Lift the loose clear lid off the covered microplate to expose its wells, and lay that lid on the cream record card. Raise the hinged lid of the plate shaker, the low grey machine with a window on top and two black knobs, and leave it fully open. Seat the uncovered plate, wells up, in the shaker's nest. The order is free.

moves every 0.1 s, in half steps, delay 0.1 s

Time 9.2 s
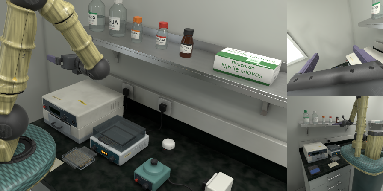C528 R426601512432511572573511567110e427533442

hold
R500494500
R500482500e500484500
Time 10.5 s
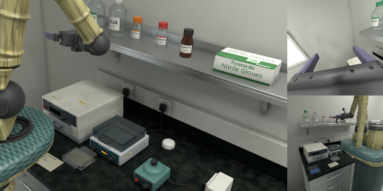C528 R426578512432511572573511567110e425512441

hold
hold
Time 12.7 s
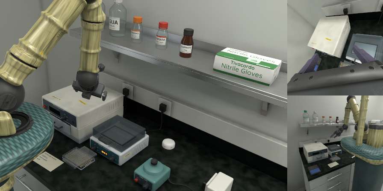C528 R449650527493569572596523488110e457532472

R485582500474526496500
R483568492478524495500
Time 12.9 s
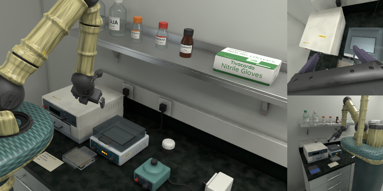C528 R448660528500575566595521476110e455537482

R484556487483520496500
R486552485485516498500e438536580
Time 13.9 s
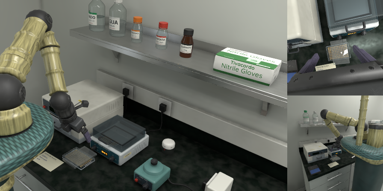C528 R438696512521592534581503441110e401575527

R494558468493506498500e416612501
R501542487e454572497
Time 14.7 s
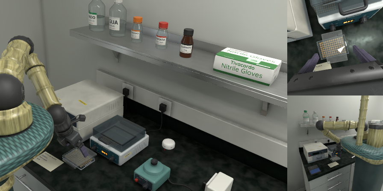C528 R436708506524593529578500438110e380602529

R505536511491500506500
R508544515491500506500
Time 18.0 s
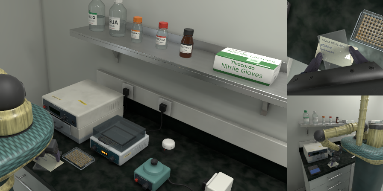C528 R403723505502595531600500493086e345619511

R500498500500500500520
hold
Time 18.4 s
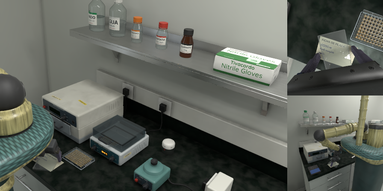C528 R403723505502595531600500493106e345619512

R502492500
R504478499
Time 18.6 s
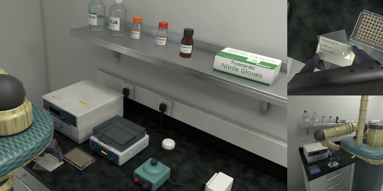C528 R403723505502595531600500493106e345619512

R506468500
R509468502
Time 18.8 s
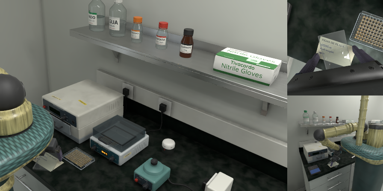C528 R403721505502595531600500493106e346617512

R509478502
R504490501
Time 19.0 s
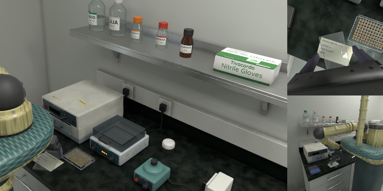C528 R404717505502595531600500493106e346614513

R502498500
hold
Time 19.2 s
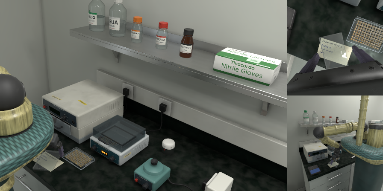C528 R405716505502595531600500493106e347613514

hold
R504480501499494496460e490488494
R513458501498488492460e485476491
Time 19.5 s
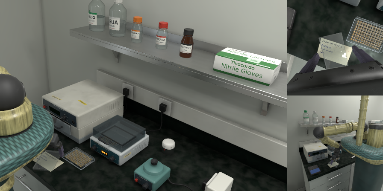C528 R405716505502595531600500493106e347613514

R529446509498480486460
R548446519497472482460
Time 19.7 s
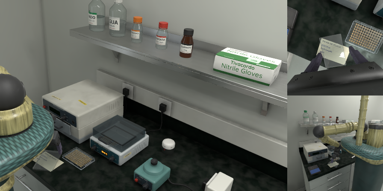C528 R406712506504595530600497498075e345611513

R563452519495470481460
R570460517495470481480
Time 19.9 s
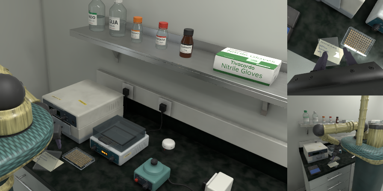C528 R411706507507595530599490508039e345608513

R571470511497470480500
R569476505497470480500e523542511
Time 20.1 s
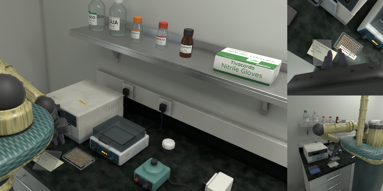C528 R419701509510595529597483520019e348608515

R568478501497470480500e525548510
R568478499497468480500e532548512
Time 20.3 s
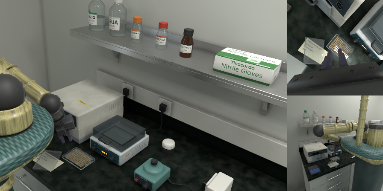C528 R426699510514594530592477531019e351612516

R569478497497468480500e536550513
R569478495497470480500e536552511
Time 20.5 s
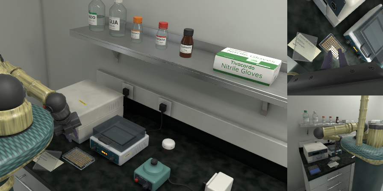C528 R434696510517594531586470542019e354617518

R568478493497470480500e544554511
R568478493497470480500e551548514
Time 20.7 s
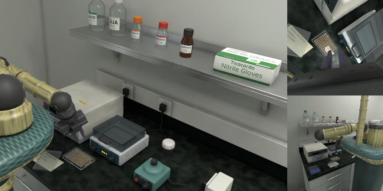C528 R443693509522592532576463554019e361625520

R571484496497470480500e566524523
R572492500497474482500e575502528
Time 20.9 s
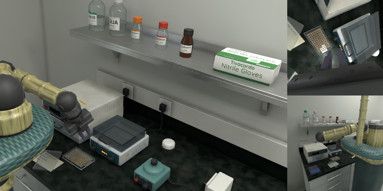C528 R449692509524591533568460561019e364628521

R555506507499484488500e560488524
R532518511499492494500e534498510
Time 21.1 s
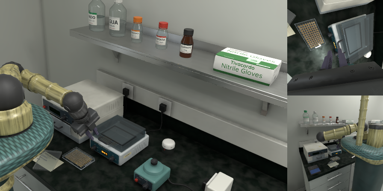C528 R457691509527590535559456568019e372628524

R512514507e513502503
R502504500
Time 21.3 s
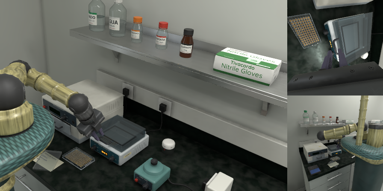C528 R461693510528589535555455570019e376628525

hold
R502502500500500500500
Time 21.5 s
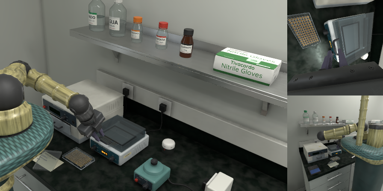C528 R461693510528589535555455570019e377628525

hold
hold
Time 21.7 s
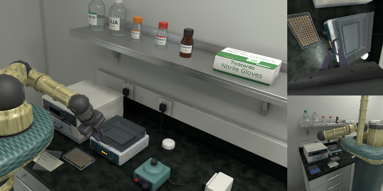C528 R462693510528589535555455570019e377628525

hold
hold
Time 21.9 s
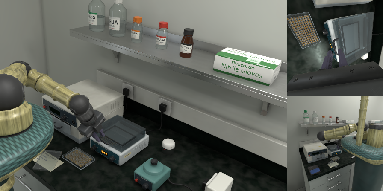C528 R462694510528589535555455570019e377628525

R503512505
R507524511
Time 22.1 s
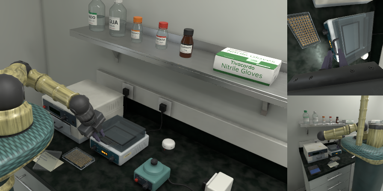C528 R462695511528589535555455570019e377628525

R509528510
R509526510e511500503
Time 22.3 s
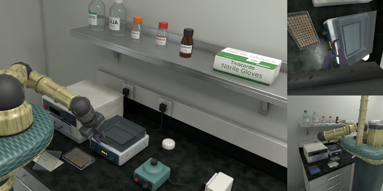C528 R463697512528589535555455571019e377629525

R506520507e514490507
R502512501e512486507
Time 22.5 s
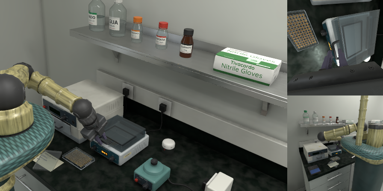C528 R464700513528589535555455570019e379630525

R500506500
R503502503
